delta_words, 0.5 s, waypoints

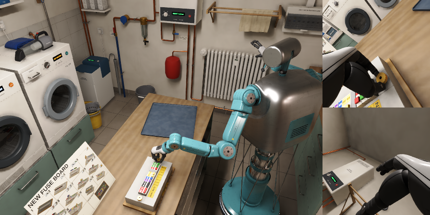R 691 719 1731, -29 22 93, -39 -91 9, 96, tips 15 -12 123, 21 106 124, 4 106 125. L -48 1079 969, -1 100 0, 95 1 -31, 6, tips 14 -32 124, 16 -60 125, 7 -45 63. Base. Camera 2014, -2 58 81, 100 3 0

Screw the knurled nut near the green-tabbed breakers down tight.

R right 1 away 1t500500500i500500500m500500500 L right 1 up 1 away 3 cw 10 close 6t507472489i506528487m500499499 B500500500
